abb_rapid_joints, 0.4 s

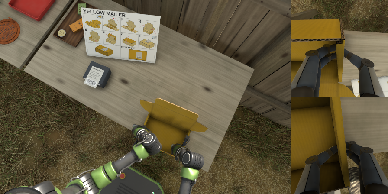R joints -11 -3 98 30 -80 93, 477 -112 879, 21 -14 -97, 3 -99 15, 5, tips 0 -12 143, 12 10 144, -12 11 144. L joints -28 -1 95 -45 -100 -63, 470 122 889, 27 4 -96, 2 100 5, 3, tips 0 11 142, 12 -10 144, -12 -8 143. Torso joints 749. Base. Camera 325 33 2179, 23 12 -96, 48 -88 0
T_ROB_R: MoveAbsJ [-11.4,-3.4,98.1,29.7,-80.1,92.9], vmax, fine, tool0;
T_ROB_R: g_MoveTo 4.8;
T_ROB_R: Set_thumb [0.0,-11.5,143.1];
T_ROB_R: Set_index [11.5,10.1,143.9];
T_ROB_R: Set_middle [-11.5,10.6,144.0];
T_ROB_L: MoveAbsJ [-28.4,-1.3,95.0,-44.9,-100.0,-62.8], vmax, fine, tool0;
T_ROB_L: g_MoveTo 3.5;
T_ROB_L: Set_thumb [0.0,11.3,142.3];
T_ROB_L: Set_index [11.5,-10.5,143.6];
T_ROB_L: Set_middle [-11.5,-8.1,143.0];
Set_torso [748.7];
Set_base [0.0,0.0,0.0];

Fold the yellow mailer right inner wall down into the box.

T_ROB_R: MoveAbsJ [-12.4,-3.0,96.7,28.3,-79.3,93.5], vmax, fine, tool0;
T_ROB_R: g_MoveTo 0.0;
T_ROB_R: Set_thumb [0.0,-6.6,141.7];
T_ROB_R: Set_index [11.5,1.6,140.3];
T_ROB_R: Set_middle [-11.5,4.6,142.0];
T_ROB_L: MoveAbsJ [-28.4,-1.2,93.6,-44.8,-99.4,-62.5], vmax, fine, tool0;
T_ROB_L: g_MoveTo 0.4;
T_ROB_L: Set_thumb [0.0,-6.6,134.2];
T_ROB_L: Set_index [11.5,2.4,138.9];
T_ROB_L: Set_middle [-11.5,3.0,138.6];
Set_torso [747.7];
Set_base [0.0,-0.2,0.0];
